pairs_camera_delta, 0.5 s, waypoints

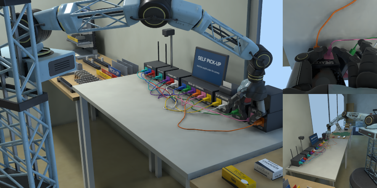R 459 96 1631, -1 88 48, -60 -39 70, 14, tips 0 -20 174, 30 95 176, 0 18 177, -30 95 176. Base. Camera 705, -4 -94 -33

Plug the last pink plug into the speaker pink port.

position x=-36 y=-45 z=-16 rotation rx=-0.3 ry=+0.8 rz=-0.3 grip=+5 thumb thumb_x=+0 thumb_y=-3 thumb_z=+2 index index_x=+0 index_y=+18 index_z=-10 middle middle_x=+0 middle_y=+2 middle_z=+1 ring ring_x=+0 ring_y=+18 ring_z=-10 | base forward=+0 left=+0 turn_left=+0.0
